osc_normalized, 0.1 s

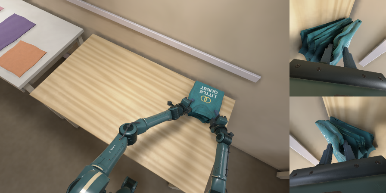R 750 -123 888, 82 34 -47, -49 -1 -87, 30. L 750 35 886, 82 -32 -47, 50 3 86, 30. Base. Camera 181 91 1844, 41 21 -89, 51 -86 3

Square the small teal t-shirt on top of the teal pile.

[0.000, -0.004, 0.011, 0.000, 0.000, 0.000, 0.40, 0.002, -0.001, 0.014, -0.001, -0.004, 0.012, 0.41, 0.000, 0.000, 0.000]
